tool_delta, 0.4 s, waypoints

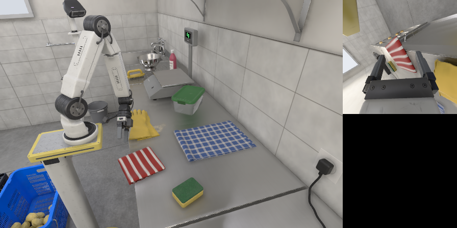R -244 541 700, -1 65 -76, 9 76 64, 68. Camera 1501, -2 52 86, 100 4 0

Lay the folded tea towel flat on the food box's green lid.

R521508536529465496500
